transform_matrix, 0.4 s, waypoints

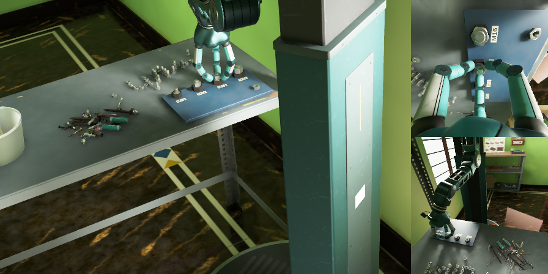R 335 -232 737, 0 1 -100, -53 85 1, 24, tips 0 -20 152, 18 10 152, -18 10 153. Base. Camera -648 1034 1566, 54 -65 -54, -81 -57 -12
matrix: -0.850 -0.526 -0.004 0.335 -0.526 0.850 0.008 -0.232 -0.001 0.009 -1.000 0.737; gripper: 0.024; thumb: 0.000 -0.020 0.152; index: 0.018 0.010 0.152; middle: -0.018 0.010 0.153
base: 0.000 0.000 0.000

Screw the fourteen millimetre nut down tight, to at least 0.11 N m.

matrix: -0.819 -0.574 -0.002 0.334 -0.574 0.819 0.002 -0.233 0.001 0.003 -1.000 0.737; gripper: 0.005; thumb: 0.000 -0.014 0.150; index: 0.010 0.005 0.149; middle: -0.009 0.006 0.149
